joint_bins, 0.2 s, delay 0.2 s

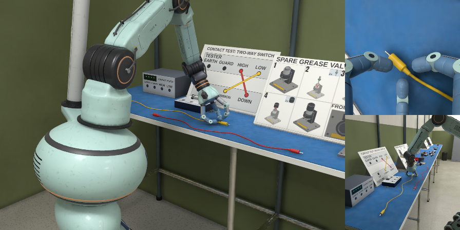R joints -34 47 95 -54 52 -39, 471 177 15, 25 -52 -82, -35 74 -57, 29, tips 0 -23 133, 20 11 133, -20 11 133. Torso joints 265. Base. Camera -330 -1081 513, 40 86 -30, 91 -42 0

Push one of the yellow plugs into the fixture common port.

128 130 127 127 127 129 54 128 128 128 128 128 128 128 128 128 128 128 128 128
